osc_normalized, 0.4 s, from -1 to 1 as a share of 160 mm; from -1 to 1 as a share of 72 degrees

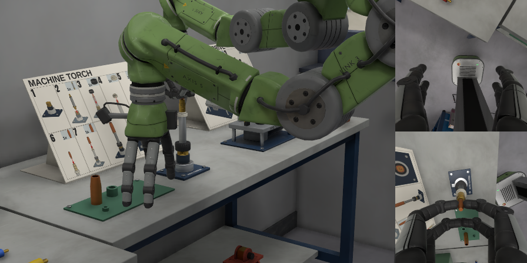R 480 -527 1010, 0 0 -100, -86 51 0, 4, tips 18 -10 130, 18 10 131, -18 5 129, -18 -5 129. L 375 100 987, 0 0 -100, 0 -100 0, 126, tips 18 74 147, 18 -74 147, -18 -74 147, -18 74 147. Base. Camera 63 1147 1363, 20 -95 -25, -98 -21 -1

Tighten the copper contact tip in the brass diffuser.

[0.043, -0.083, -0.002, 0.004, 0.004, -0.704, 1.00, 0.000, 0.000, 0.000, 0.000, 0.000, 0.000, 0.000, 0.000, 0.000, 0.000, 0.000, 0.000, 0.000, 0.000, 0.000, 0.000, 0.000, 0.000, -1.00, 0.000, 0.000, 0.000, 0.000, 0.000, 0.000, 0.000, 0.000, 0.000, 0.000, 0.000, 0.000, 0.000, 0.000, 0.000]
